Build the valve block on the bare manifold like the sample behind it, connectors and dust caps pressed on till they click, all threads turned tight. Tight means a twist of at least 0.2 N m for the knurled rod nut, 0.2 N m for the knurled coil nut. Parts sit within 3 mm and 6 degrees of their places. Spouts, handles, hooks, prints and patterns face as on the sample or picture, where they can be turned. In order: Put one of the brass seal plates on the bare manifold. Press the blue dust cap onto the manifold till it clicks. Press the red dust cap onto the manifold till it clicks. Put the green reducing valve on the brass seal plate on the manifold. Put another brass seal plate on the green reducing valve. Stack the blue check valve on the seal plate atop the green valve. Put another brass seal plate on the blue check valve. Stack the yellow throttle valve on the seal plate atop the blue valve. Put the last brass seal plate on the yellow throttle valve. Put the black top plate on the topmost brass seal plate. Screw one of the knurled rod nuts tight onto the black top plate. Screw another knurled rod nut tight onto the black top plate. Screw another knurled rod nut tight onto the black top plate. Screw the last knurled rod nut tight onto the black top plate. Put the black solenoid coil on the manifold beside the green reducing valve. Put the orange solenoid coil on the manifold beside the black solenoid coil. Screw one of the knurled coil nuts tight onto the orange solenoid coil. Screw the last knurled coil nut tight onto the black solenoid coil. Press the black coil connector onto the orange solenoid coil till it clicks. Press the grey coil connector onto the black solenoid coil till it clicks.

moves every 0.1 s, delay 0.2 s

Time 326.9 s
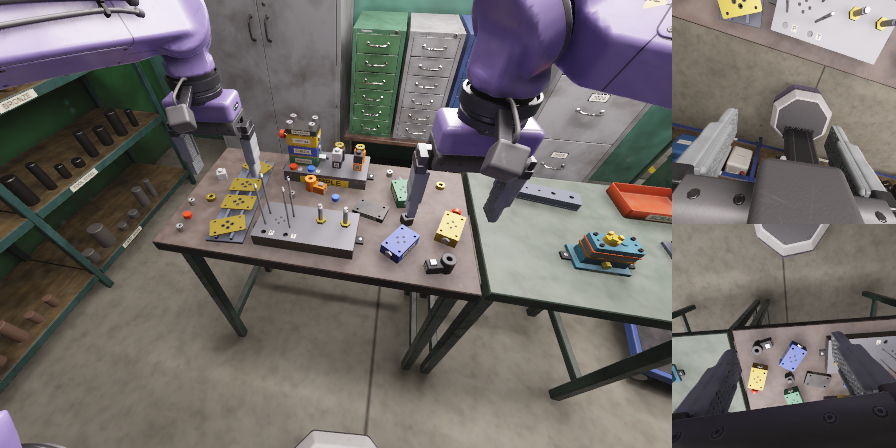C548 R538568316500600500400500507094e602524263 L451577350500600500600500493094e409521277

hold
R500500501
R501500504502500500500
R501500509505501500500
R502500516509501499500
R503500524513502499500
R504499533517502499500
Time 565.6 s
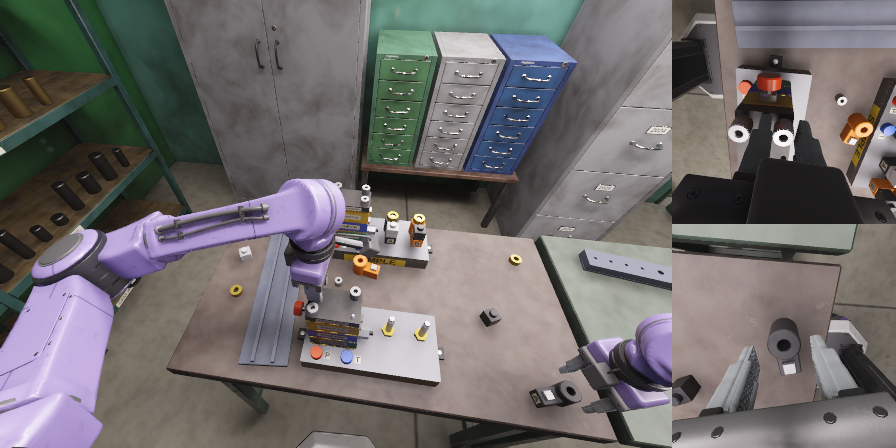C548 R614652281500600500513500401054e624594198 L491622316500600500513500599026e410586305

L500500500500428500500
L500500500500428500500
L500499500500428500500e496474498
L500499500500428500500
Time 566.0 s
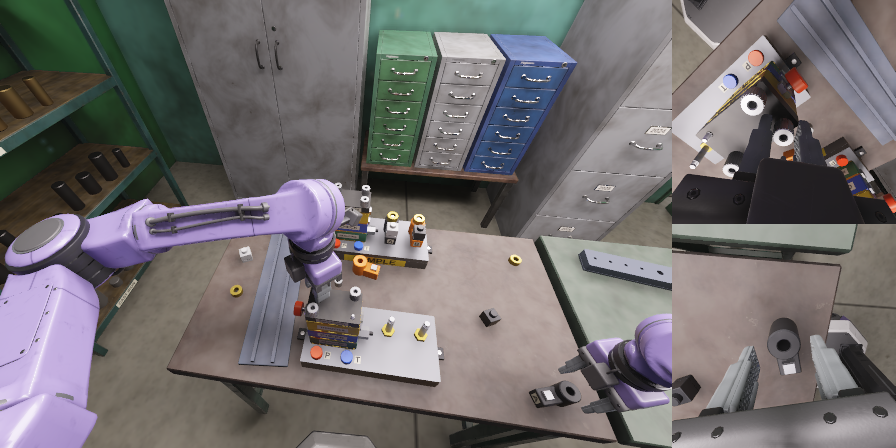C548 R614652282500600500513500401054e624594198 L491622316500600500437500578026e408578305

L499500500500428500500e500478498
L500499500500428500500
L500500500500428500500e500477497
L500500500500428500500
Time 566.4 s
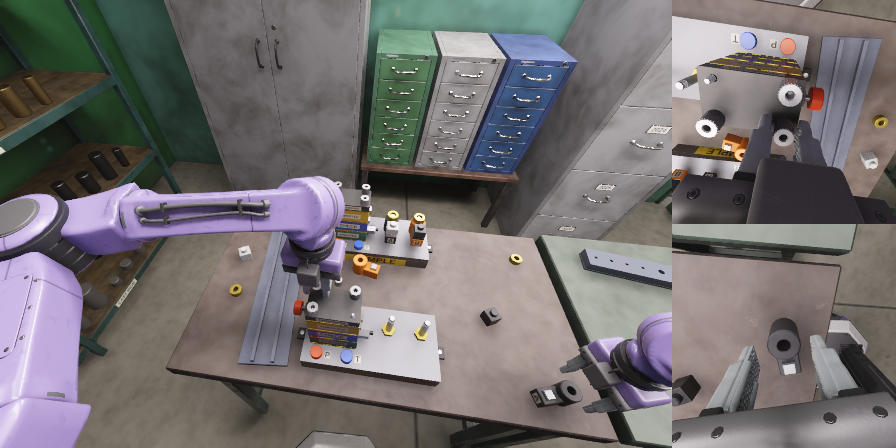C548 R614651282500600500513500401054e624594198 L491621316500600500400500508026e407568305

L500500500500428500500e502476496
L500499500500428500500
L500500500500428500500e503476495
L499500500500428500500
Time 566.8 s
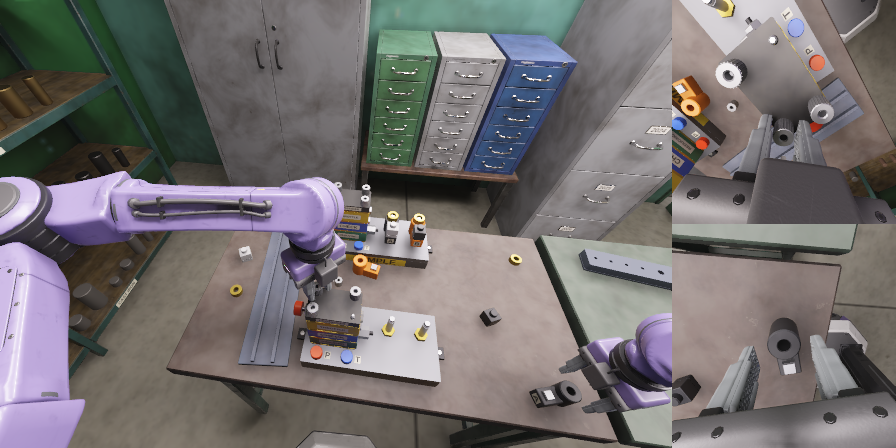C548 R614652282500600500513500401054e624594198 L491621316500600500425500434026e408561304

L499500500500428500500e504477494
L500499500500428500500
L500499499499428500500e507476493
L500499500500428500500
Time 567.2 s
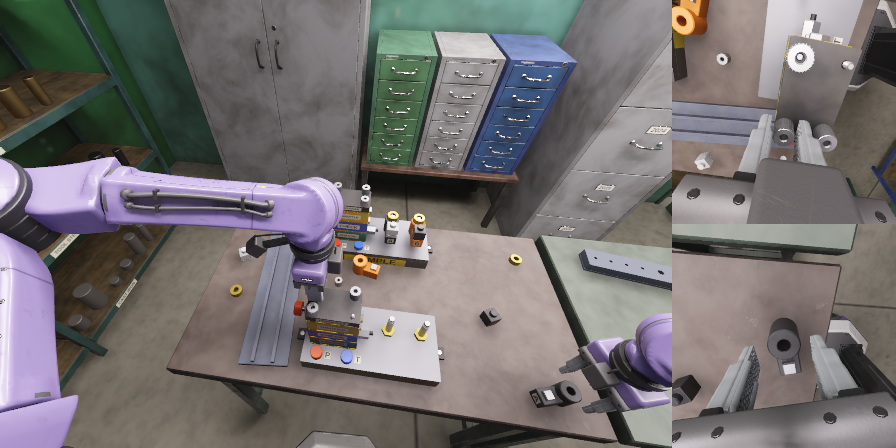C548 R614652282500600500513500401054e624594198 L491621316500600500496500400026e409552302

L500500500500428500500e507474491
L500500500500428500500
L500500500500428500500e510474490
L500500500500428500500
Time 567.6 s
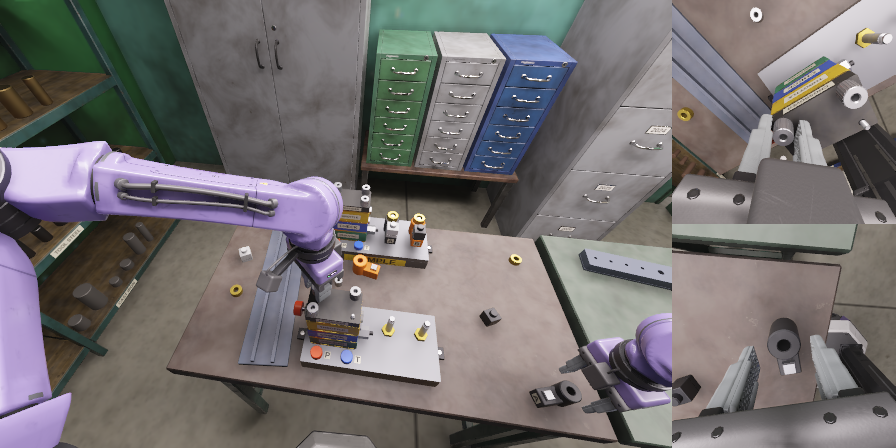C548 R614652282500600500513500401054e624594198 L491621316500600500570500428026e411544299

L500500500500428500500e513473487
L499500500500428500500
L500499500500428500500e516473484
L500499500500428500500
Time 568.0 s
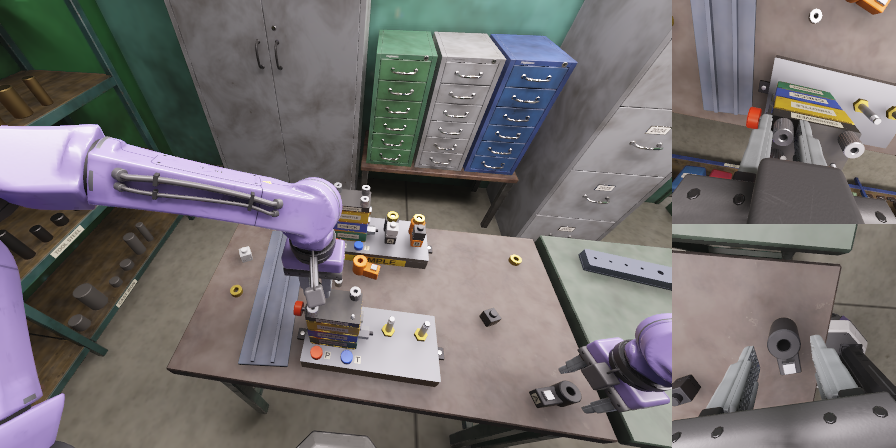C548 R614652281500600500513500401054e624594198 L491622316500600500600500501026e416535296

L500499500500428500500e521473482
L500500500500428500500e532465474
L500500499500428500500e548458462
L499500500500428500500e564455451
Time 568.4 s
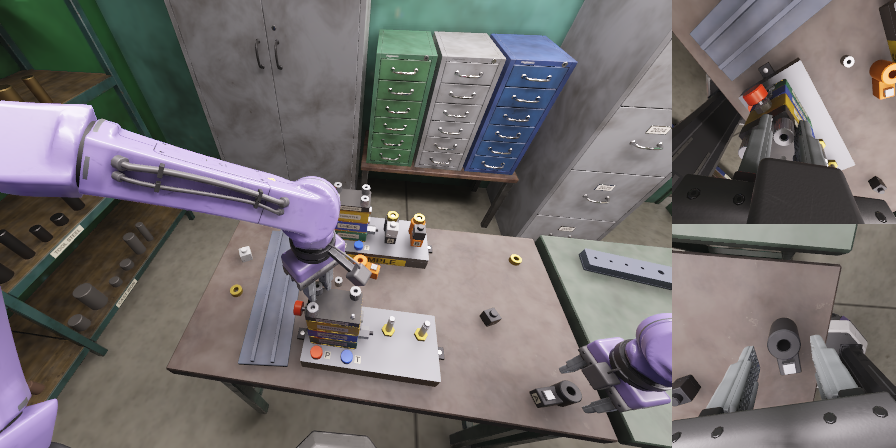C548 R614651282500600500513500401054e624594198 L491621316500600500568500573026e422526290

L499499501501428500500e574462444
L500498502501428500500e576474444
L500498503501436500500e564487453
L500499503501457500500
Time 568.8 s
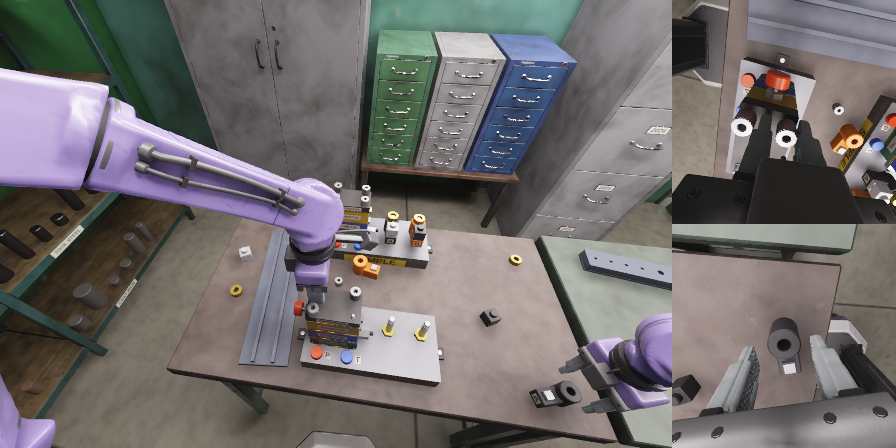C548 R614652281500600500513500401054e624594198 L491622315500600499494501600026e440513277

hold
L499500501500492500500
L499500500500498500474
hold
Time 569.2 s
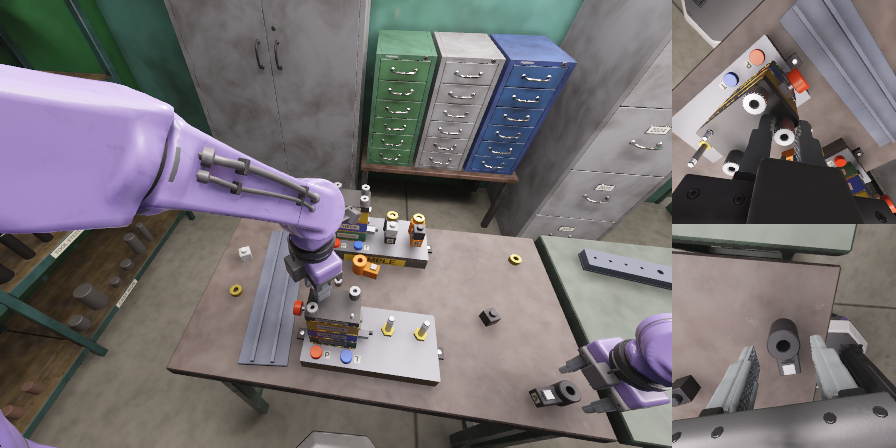C548 R614652282500600500513500401054e624594199 L490621316500600500442500581026e456509265

hold
hold
hold
hold
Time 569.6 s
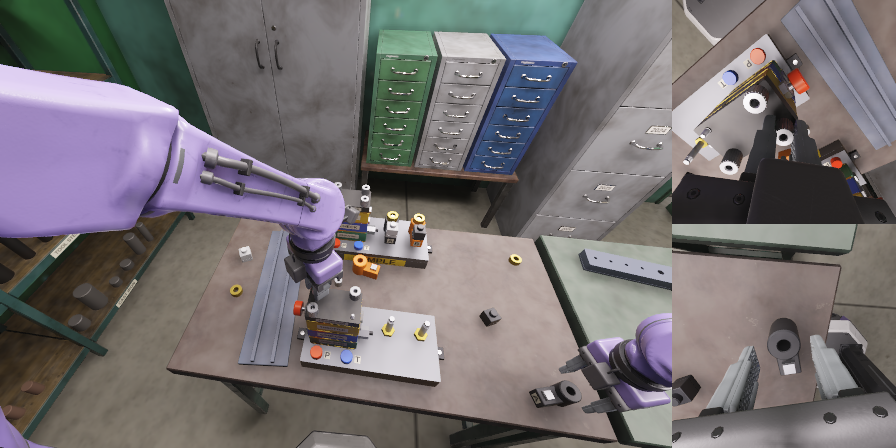C548 R614652282500600500513500401054e624594198 L491621316500600500440500580019e457509265

L500500500500522500500
L500500500500544500500
L500500500500562500500
L500500500500568500500e466504524
L500500500500570499500
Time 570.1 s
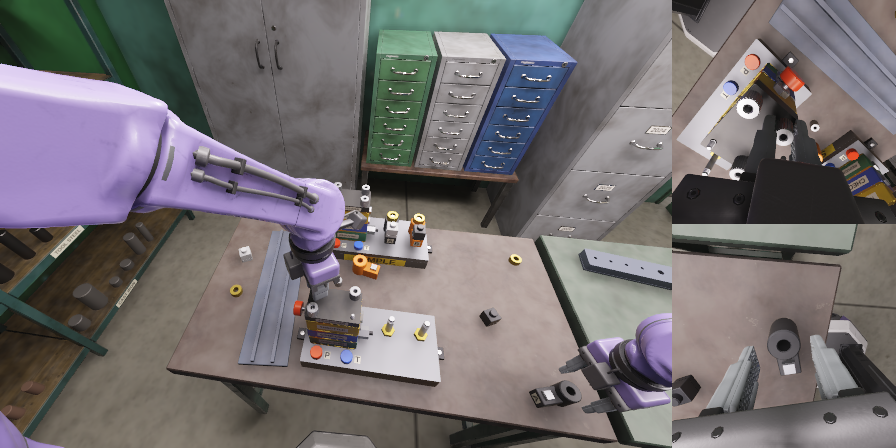C548 R614652282500600500513500401054e624594198 L491621316500600500464500593019e454509266

L500500500499571499500
L500500500499571499500
L500500500499571500500e464516526
L500500500499571500500
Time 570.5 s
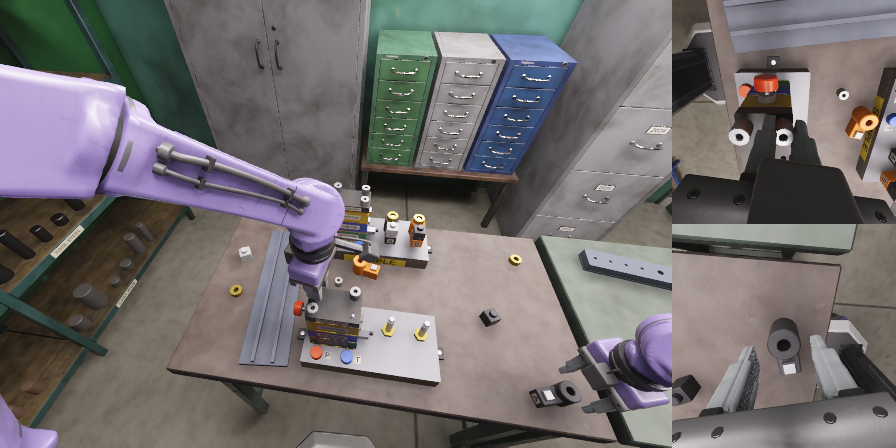C548 R614652282500600500513500401054e624594198 L491622316500600500541500591019e444511274

L500500500499571500500
L500500500499570500500e466523526
L500500500499570499500
L500500500500570499500
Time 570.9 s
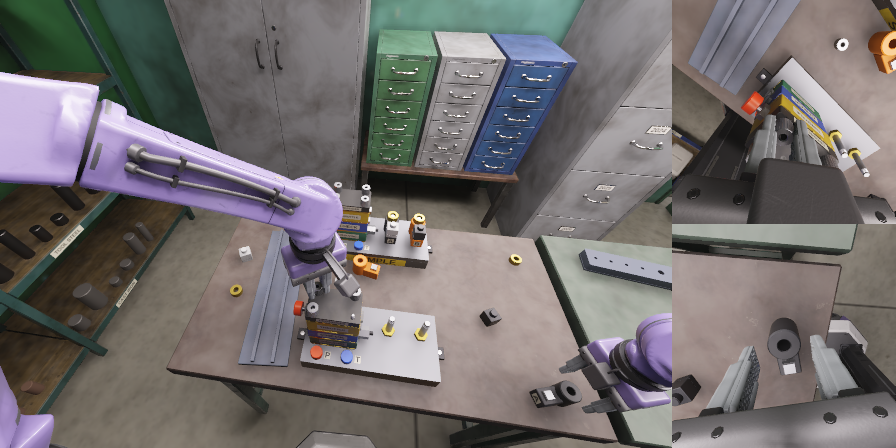C548 R614652281500600500513500401054e624594198 L491621316500600500594500534019e433516282

L500500500500571499500e472528522
L500500500500571500500
L500500500500571500500e477530519
L500500500500571500500
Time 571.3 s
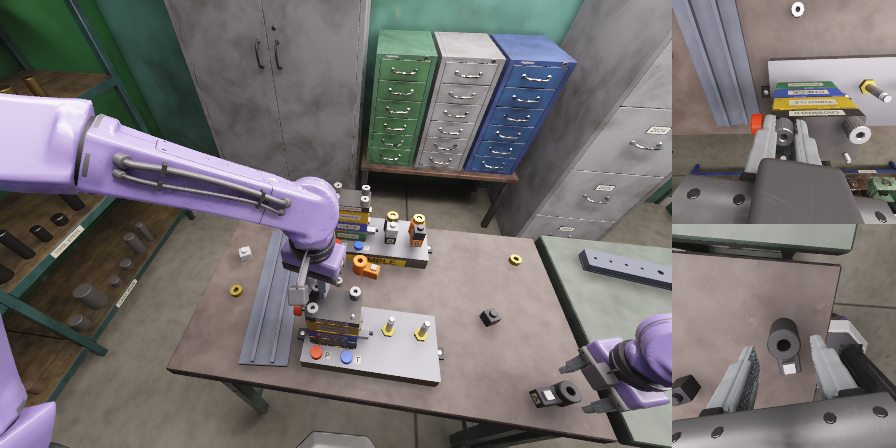C548 R614652281500600500513500401054e624594198 L491622316500600500590500457019e423524289

L500500500500571500500e481531516
L500500500500571500500
L500500500500571500500
L500500500500571500500e487529512
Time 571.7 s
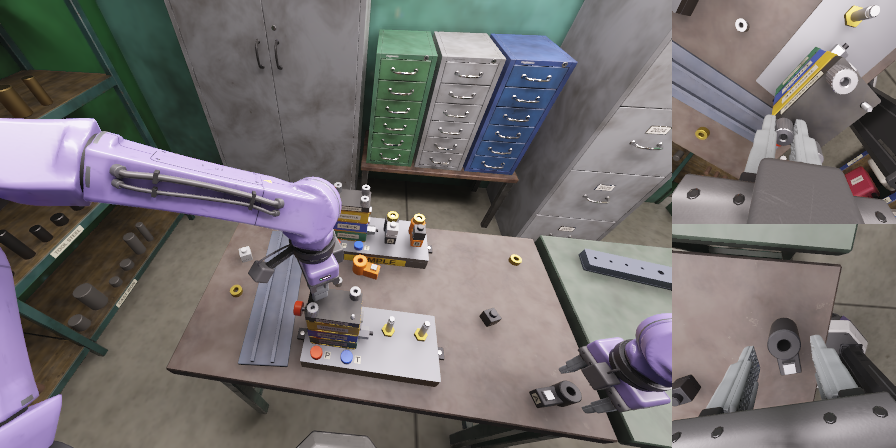C548 R614652281500600500513500401054e624594198 L491621316500600500532500405019e416533295

L500500500500571500500
L500500500500571500500e489529511
L500500500500571500500
L500500500500571500500e492528509
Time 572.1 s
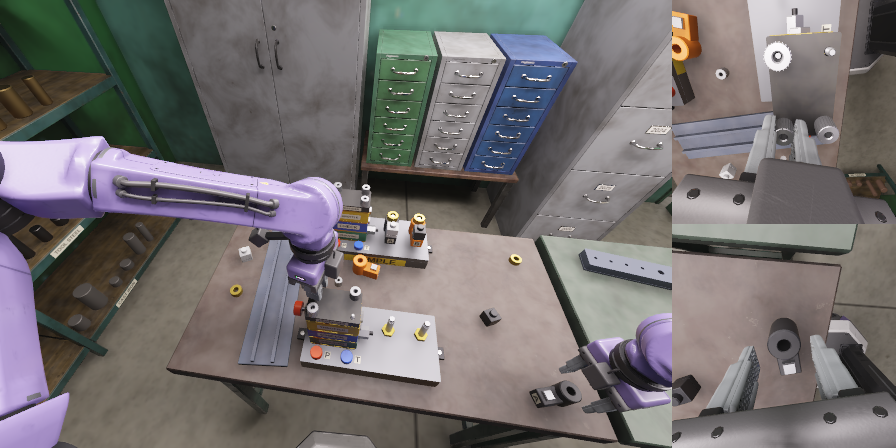C548 R614652281500600500513500401054e624594198 L491621316500600500454500411019e412542299

L500500500500571500500
L500500500500571500500
L500500500500571500500e495526506
L500500500500571500500
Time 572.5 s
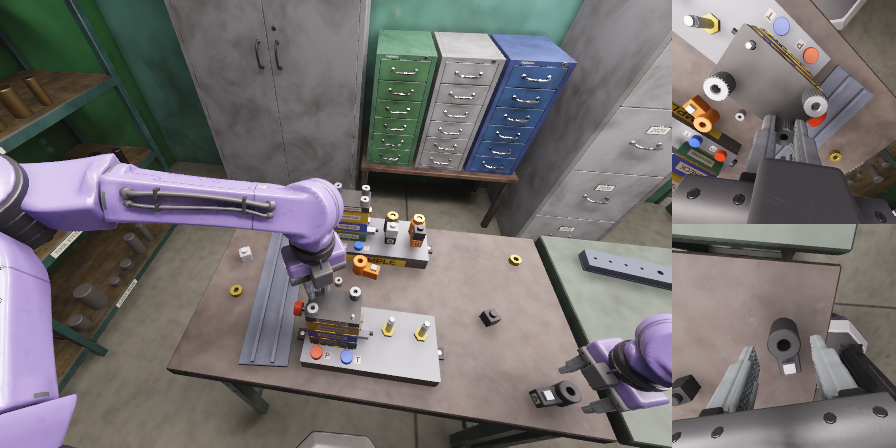C548 R614652281500600500513500401054e624594198 L491622316500600500404500470019e409551302

L500500500500571500500e496527505
L500500500500571500500
L500500500500571500500e498526504
L500500500500571500500
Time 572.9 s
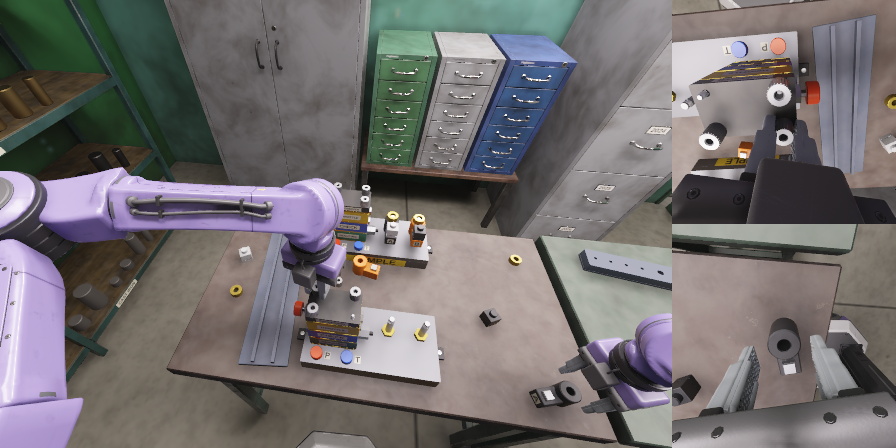C548 R614652281500600500513500401054e624594198 L491622316500600500412500548019e408559303

L500500500500571500500e498527503
L499500500500572500500
L499501500500569500500
L499501500500556500500e502521502
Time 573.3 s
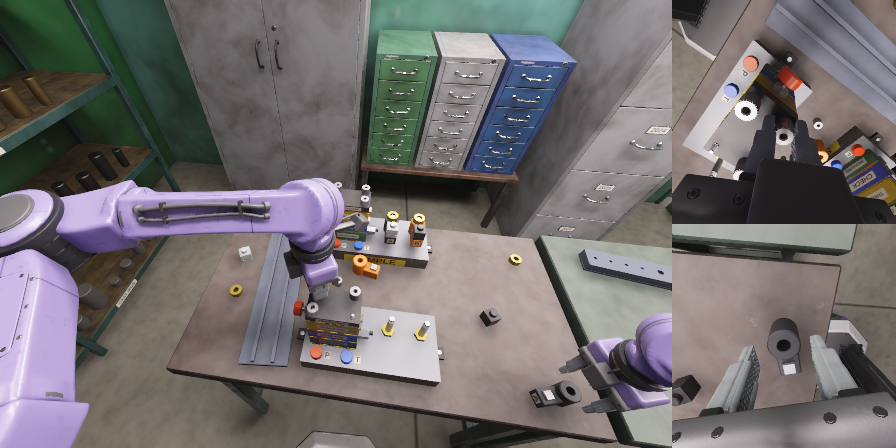C548 R614652282500600500513500401054e624594198 L491621316500600500472500596020e407567305

L500501500500540500500
L500501500500524500500
hold
hold
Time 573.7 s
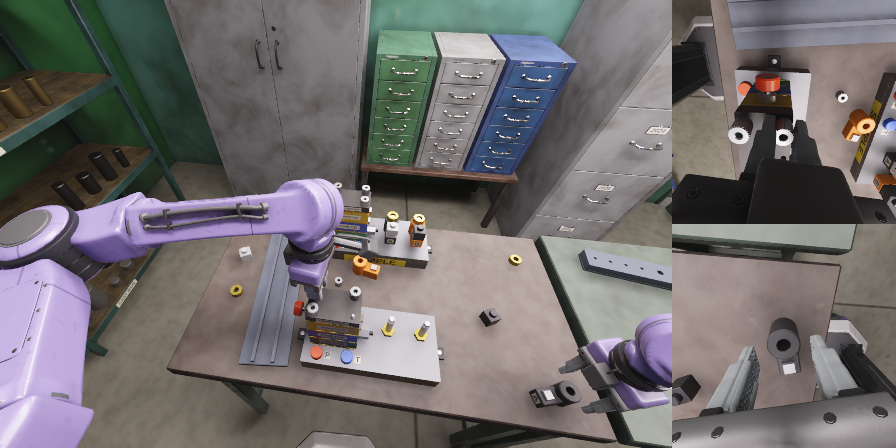C548 R614652282500600500513500401054e624594198 L491622316500600500530500595019e407574305

hold
hold
L500501500500514500500
L500501499500528501500e507533501
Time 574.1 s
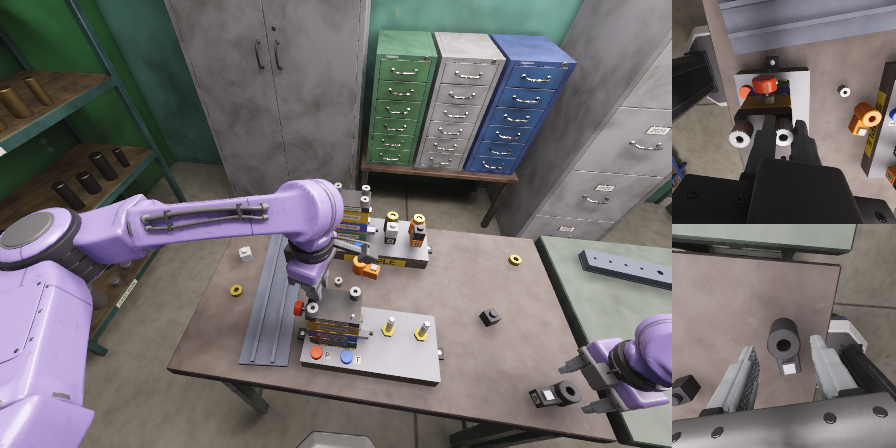C548 R614652282500600500513500401054e624594198 L490622316500600500536500593019e407575305

L500500499500539501500e514566498
L500500499500542500500
L500501500500537499500
L501501500500529498500
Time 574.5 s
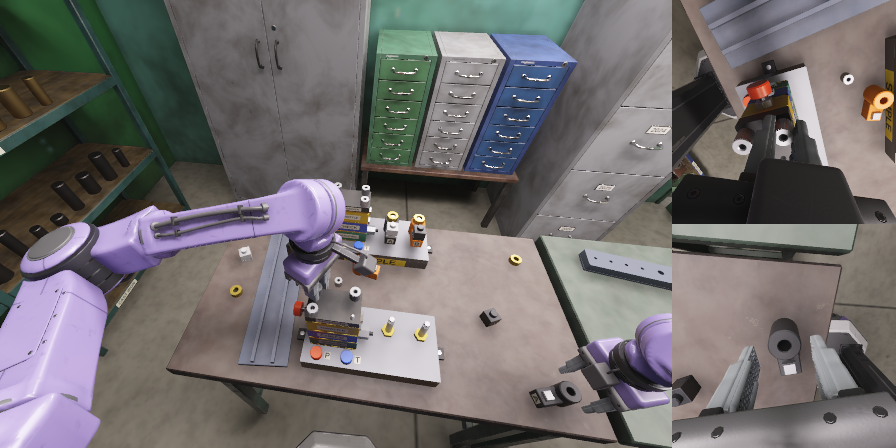C548 R614652281500600500513500401054e624594198 L490621316499600500562501579020e409583305

L501501500500518499500
hold
hold
hold
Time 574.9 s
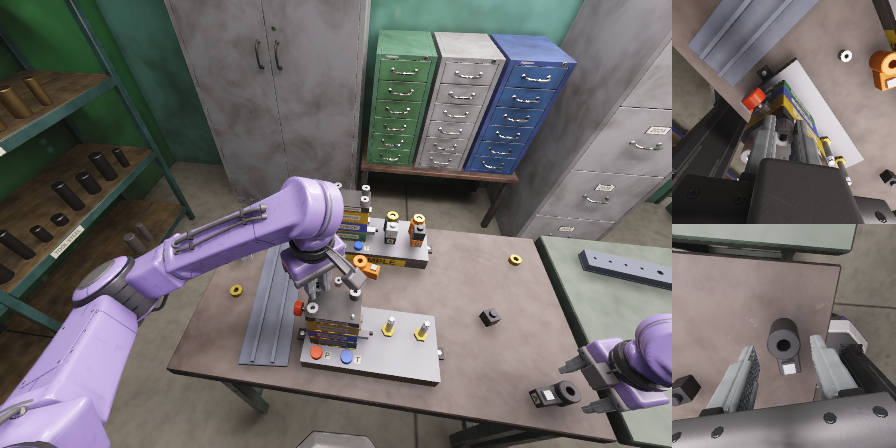C548 R614652282500600500513500401054e624594198 L490622316500600500582500557019e415601303

hold
L500501499500501500510
L500501499500501500507
hold
L500500500
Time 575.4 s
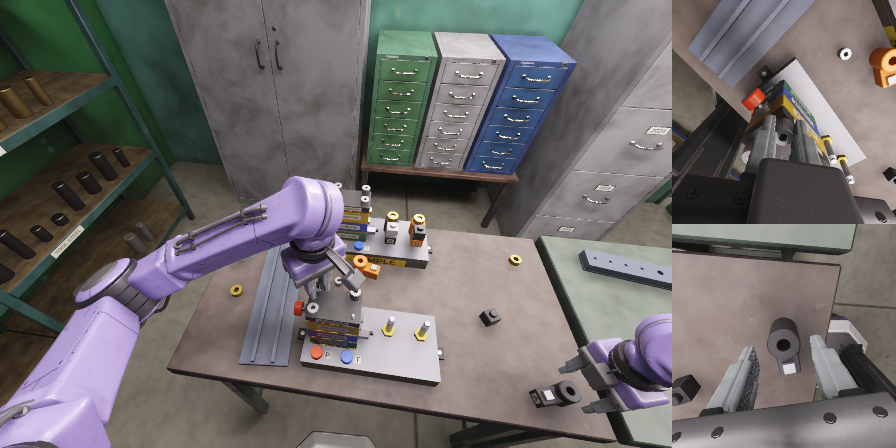C548 R614652282500600500513500401054e624594198 L491622316500600500583500555021e415602303

L500500500500496500500
L500499500500477500500
L500498500500456500500e494488503
L500498500500439500500
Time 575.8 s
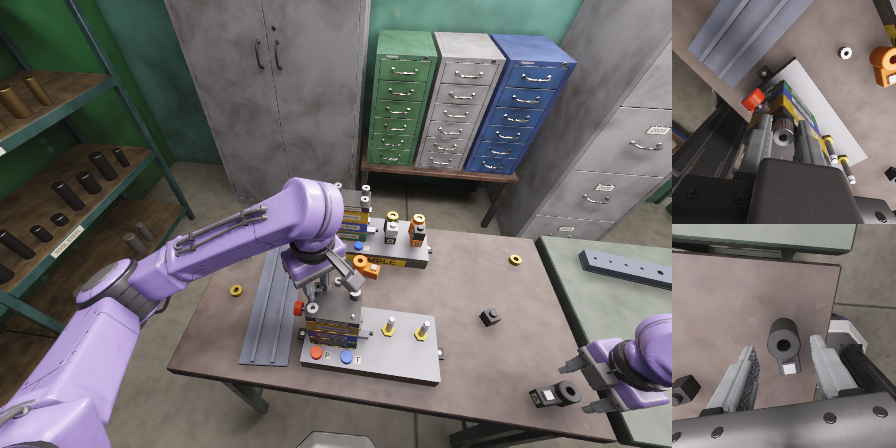C548 R614652282500600500513500401054e624594198 L491622316500600500583500555026e415602303

L500497500500431500500
L500497500500429500500e489475504
L499497500500428500500
L500498500500428499500
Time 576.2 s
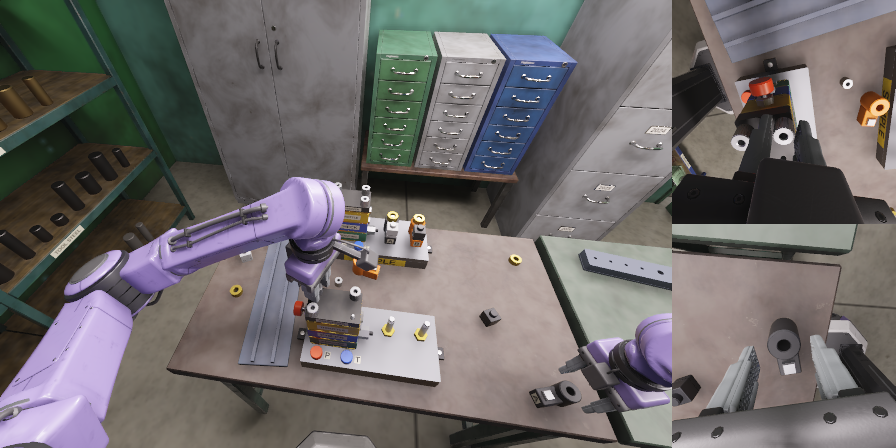C548 R614652282500600500513500401054e624594198 L491621316500600500540500592026e413596304

L500498500500428500500e490472502
L500497500500428500500
L500497500500428500500e494473501
L500497500500428500500
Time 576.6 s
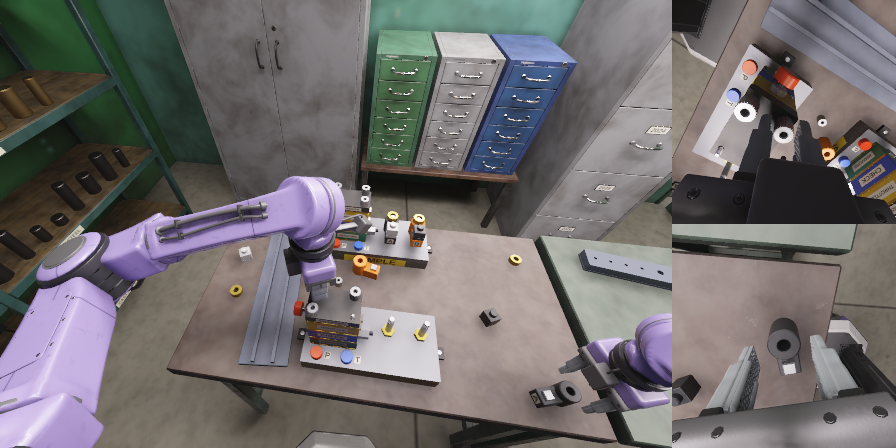C548 R614652282500600500513500401054e624594198 L491621316500600500462500592026e410587305

L500497500500428500500e495473500
L500497500500428500500
L499497500500428500500e497473498
L499497500500428500500
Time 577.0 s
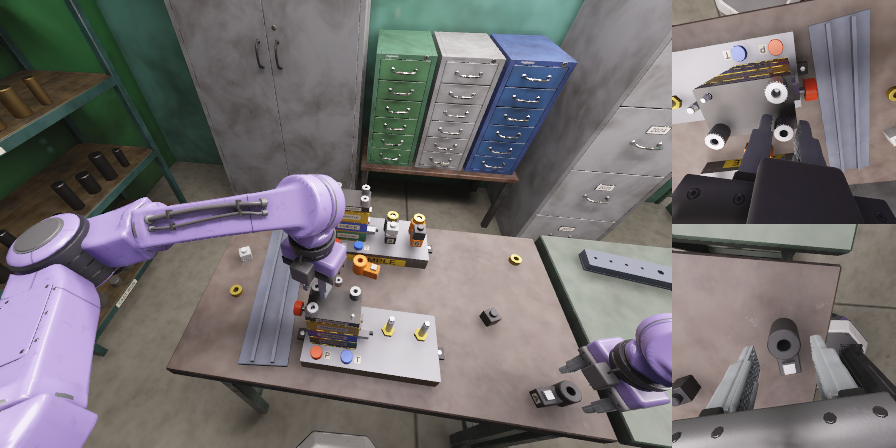C548 R614652282500600500513500401054e624594198 L491619316500600500407500536026e408577305

L499497500500428500500e498475497
L500497500500428500500
L500498500500428500500e500474496
L500498500500428500500e502475496
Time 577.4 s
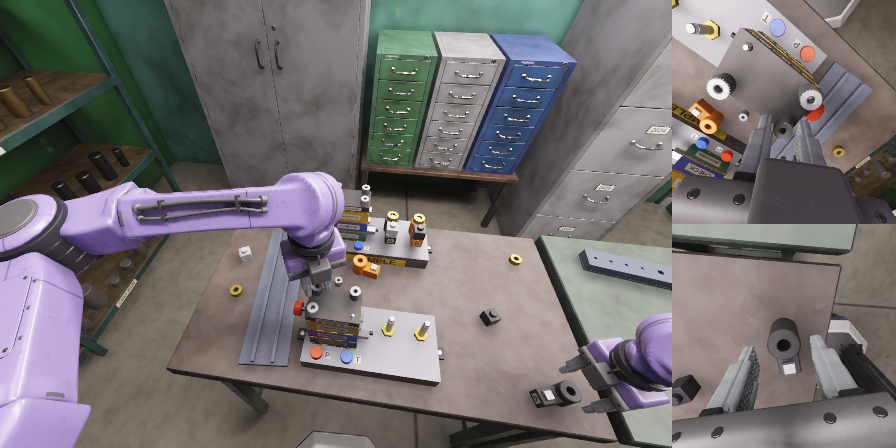C548 R614652282500600500513500401054e624594198 L490619316500600500410500457026e407568305

L500498500500428500500
L500497500500428500500e501473494
L500497500500428500500
L500497500500428500500e503474493
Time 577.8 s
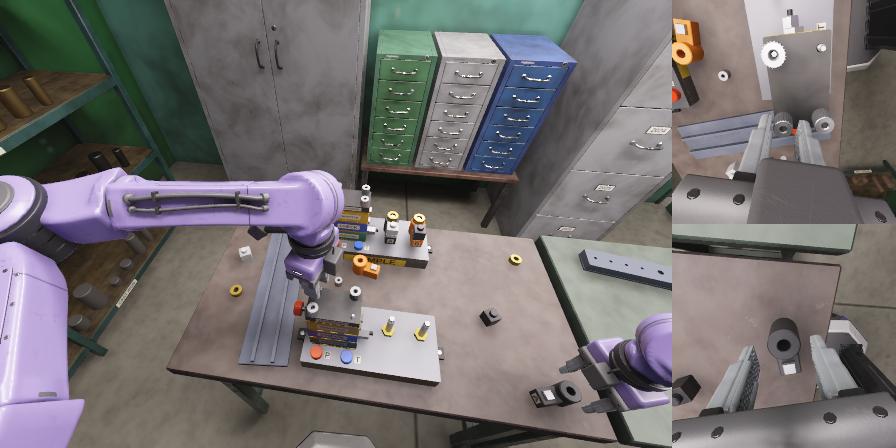C548 R614652282500600500513500401054e624594198 L491618316500600500468500405026e407560303

L500497500500428500500
L500497500500428500500e505474492
L500497500500428500500
L500497500500428500500e506473490
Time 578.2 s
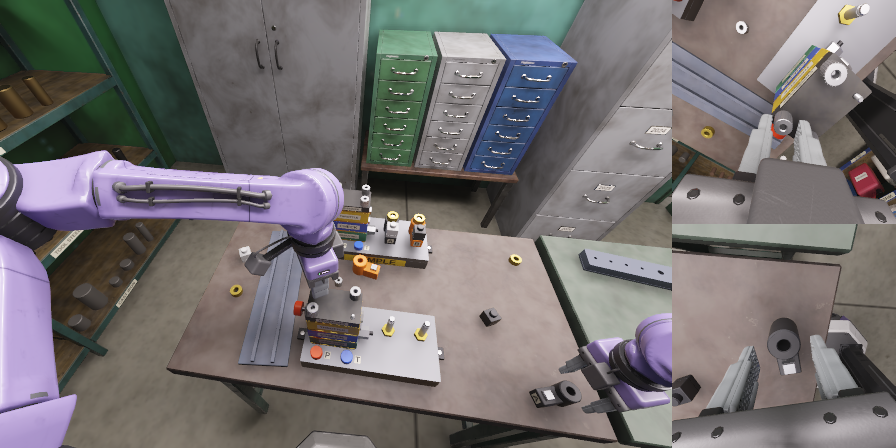C548 R614652282500600500513500401054e624594198 L491617316500600500547500412026e409551301

L500496501500431500500
L501490505500447499500
L503483510500464499500e506483492
L506478517500476500500e509487496
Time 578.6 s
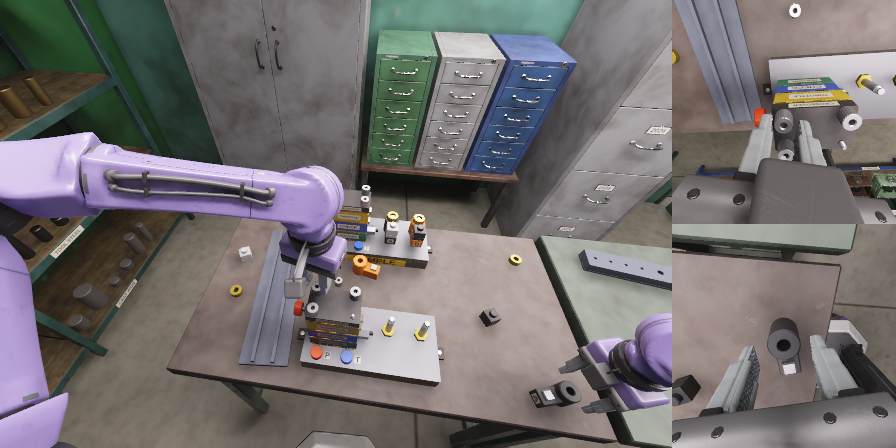C548 R614652282500600500513500401054e624594198 L491616316500600500596500472026e411542298

L508478524500479500511e513490499
L510487529500478500500
L511500531500477500500
L511517531500476500500
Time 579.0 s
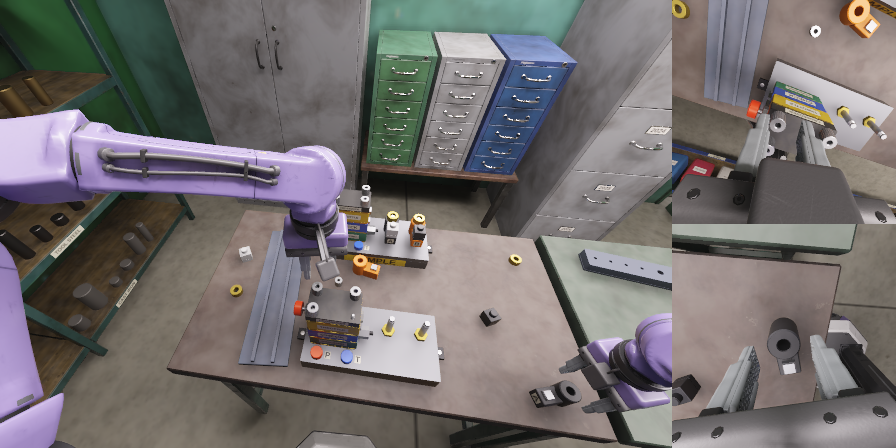C548 R614652282500600500513500401054e624594198 L492610321500600500600500509037e414537296

L511532531500477500500e523511514
L510545530500477500500e523519518
L509555528500479500500e523525520
L509562525501481500500e523528519
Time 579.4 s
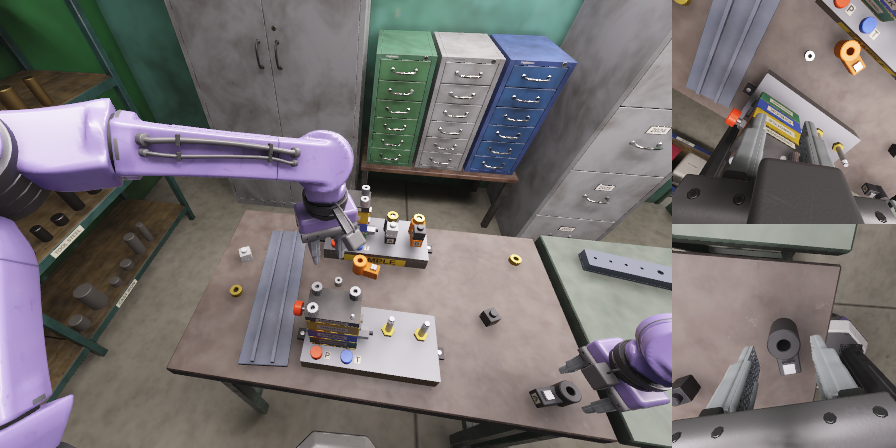C548 R614652282500600500513500401054e624594198 L496613331500600500594500535037e421537299

L508566522501483500500e523531518
L507566520501485499500e522533517
L506565517501486499500e521536516
L505559515501489499500
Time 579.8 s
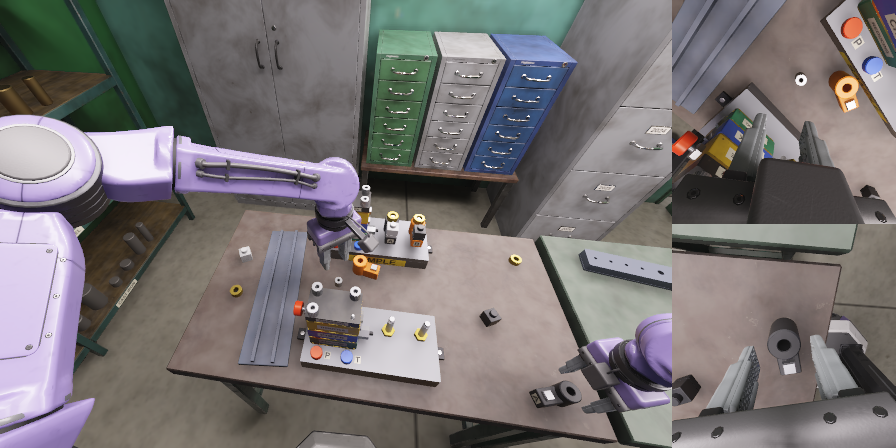C548 R614652281500600500513500401054e624594198 L499632339499600499584501555037e429545305

L504552511501491500500
L503540508501494500500
L502528505501496500500
L501516503
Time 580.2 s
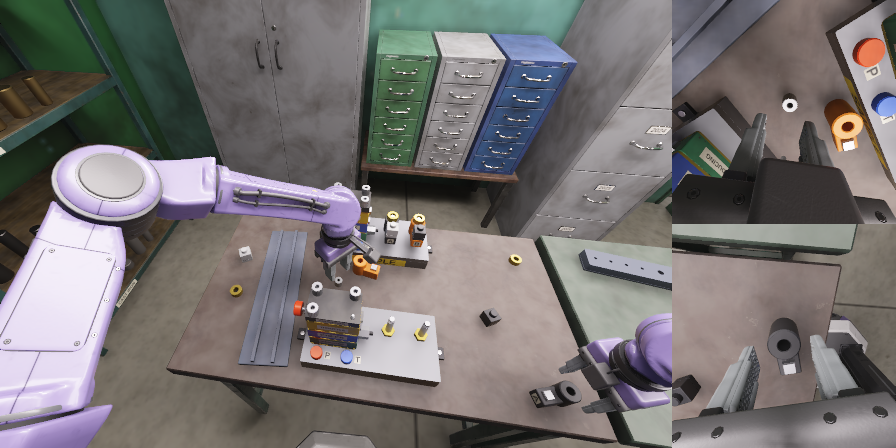C548 R614652281500600500513500401054e624594198 L500651345500600499575500566037e436556310

L500508501
hold
hold
hold
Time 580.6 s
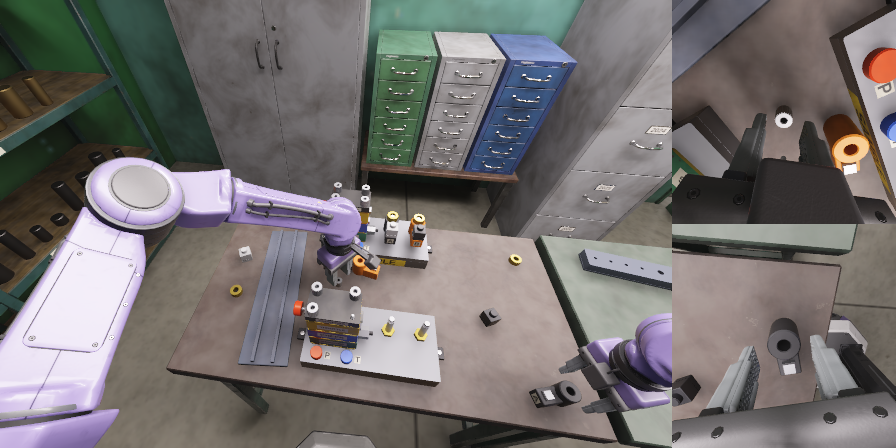C548 R614652282500600500513500401054e624594198 L501659346500600500573500569037e439560311

hold
L500507500
L500515500
L500521500e503516503
L500521500
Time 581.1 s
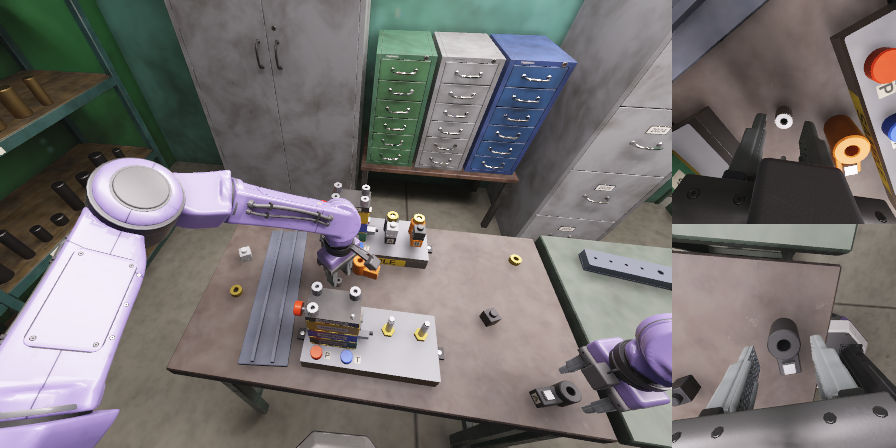C548 R614652282500600500513500401054e624594198 L501659346500600500573500569037e439560311

L500515500
hold
hold
L500500500500500500463
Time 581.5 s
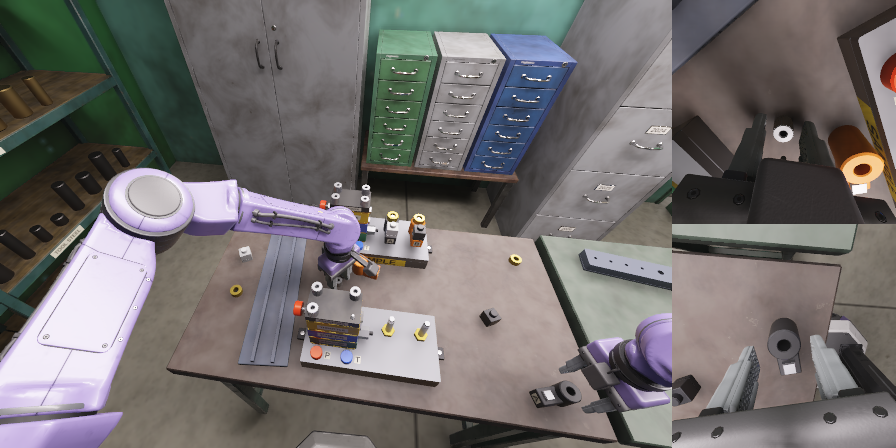C548 R614652281500600500513500401054e624594198 L501666346500600500573500569037e440565311

hold
hold
hold
L500498500
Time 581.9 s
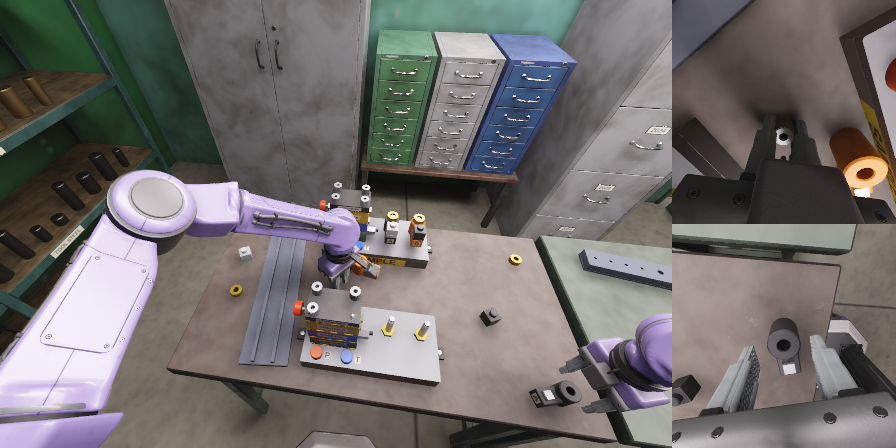C548 R614652282500600500513500401054e624594198 L501666346500600500573500569019e440565312

L500489500
L500477499
L500459499
L500444497e487469493
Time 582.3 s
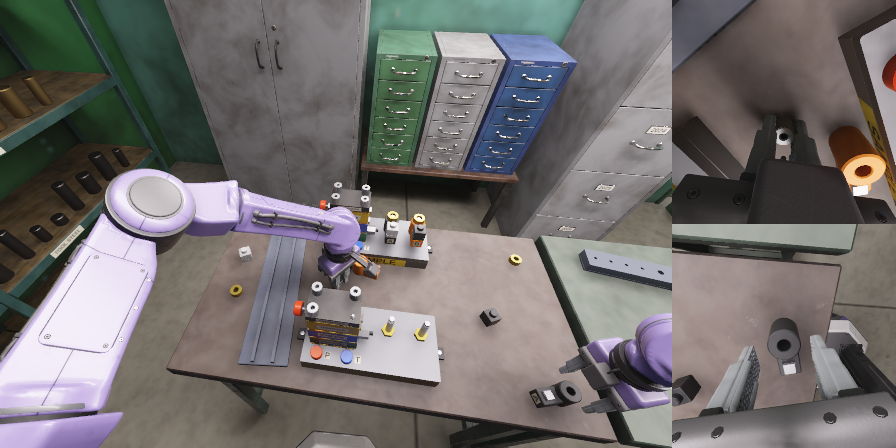C548 R614652281500600500513500401054e624594198 L501665346500600500573500569019e440564311

L501434494499499500500
L501430490
L501429486499499500500e487459484
L502430481500499500500e487460482
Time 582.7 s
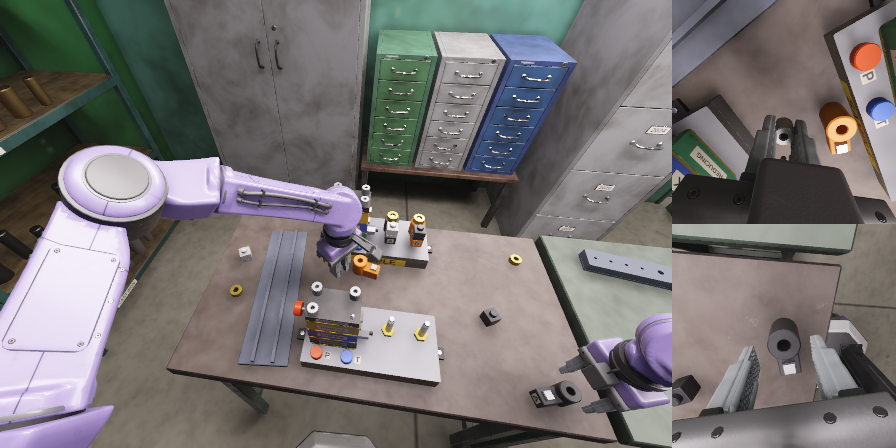C548 R614652281500600500513500401054e624594198 L501647345500600500572500569019e436555309

L503433473500498500500e488462480
L504437465e489462478
L505446455499497501500e491463476
L507456445499497501500e493465476
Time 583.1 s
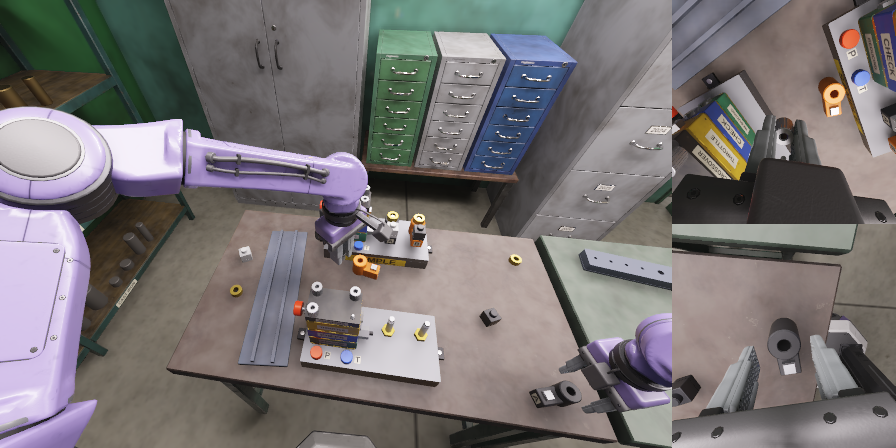C548 R614652281500600500513500401054e624594198 L502625339501600501571499570019e432542304

L508473437499496501500e496470477
L509487434499496500500e499475479
L507502438499496500500e503481484
L506511447499497500500e507487489
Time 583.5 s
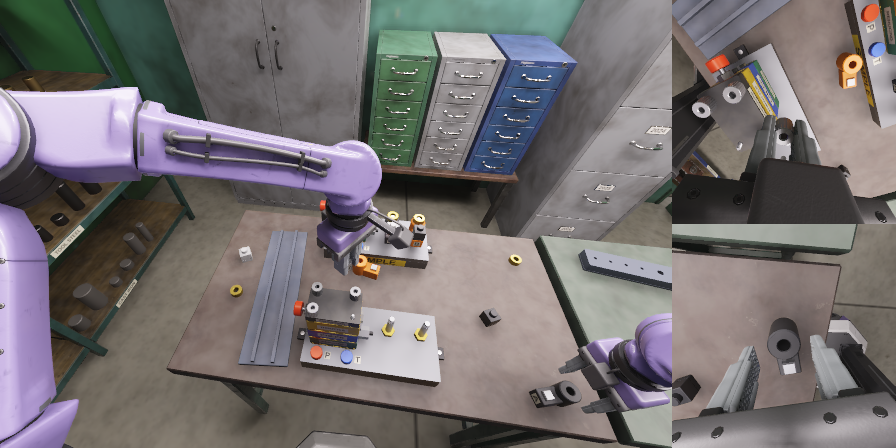C548 R614652282500600500513500401054e624594198 L505612321500600501569499573019e429530296

L504516462499497500500e508493495
L503516476e507498499
L501511488
L500506494
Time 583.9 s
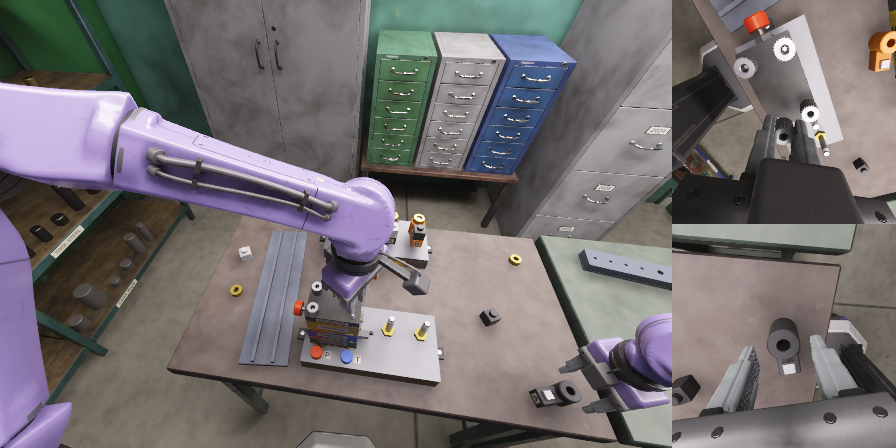C548 R614652282500600500513500401054e624594199 L507614306500600500566500575019e431525292

L500502498
hold
hold
hold
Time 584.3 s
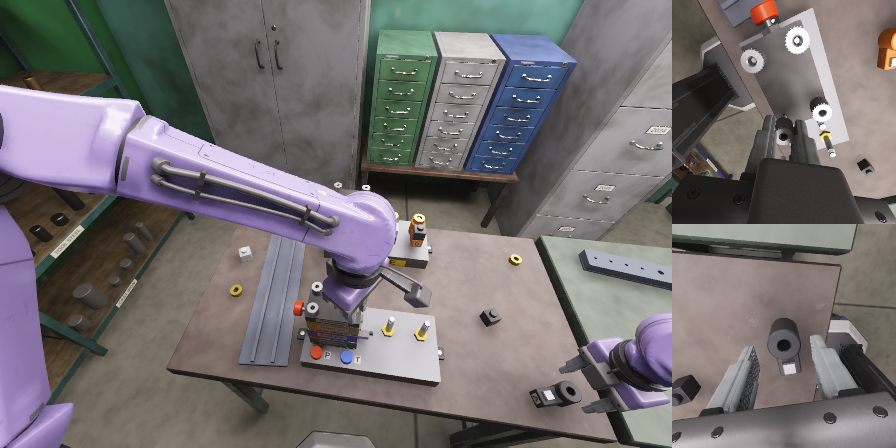C548 R614652282500600500513500401054e624594198 L507617303500600500565500576019e432525292

hold
L500501500500482500500e514482482
L500502499500464500500e530466463
L500502499500449500500e543458447
L501501500501443500500e547463443
L501501502501441500500e546473446
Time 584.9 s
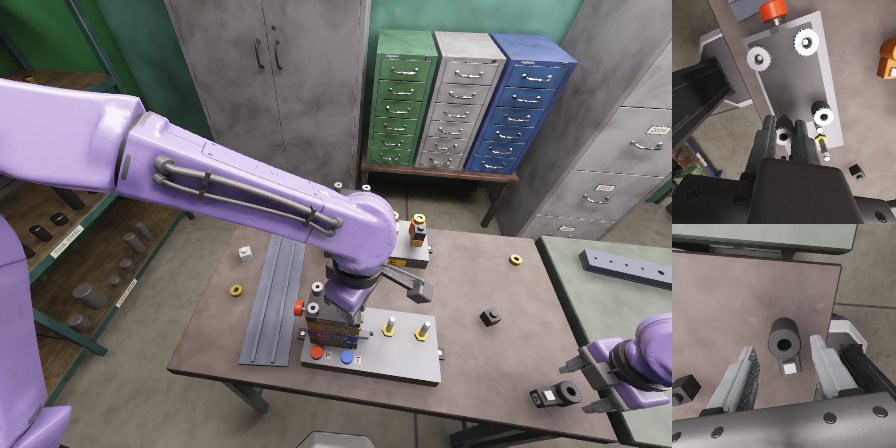C548 R614652281500600500513500401054e624594198 L507617303500600499553501585019e436520287

L500502502501444500500e548481446
L499503503500459500500
L499504502e524496477
L500505501
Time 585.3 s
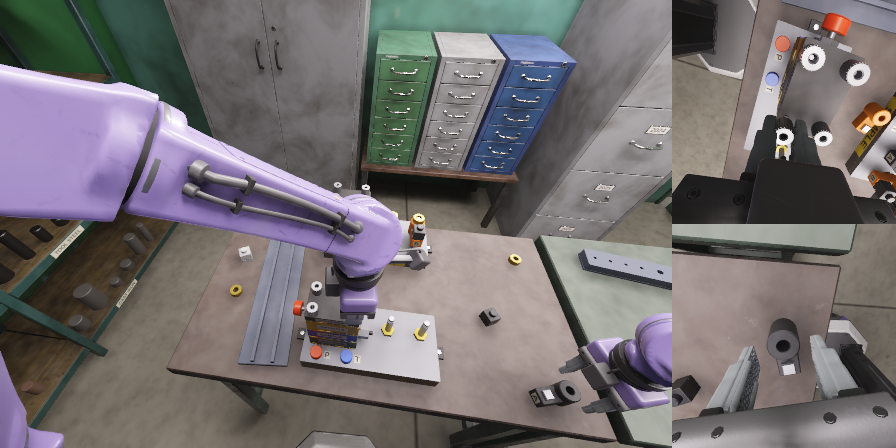C548 R614652282500600500513500401054e624594199 L507618303500600500492500600019e451510270

L500506500
L500506500
L499505500500504500500
L500503500500523500500
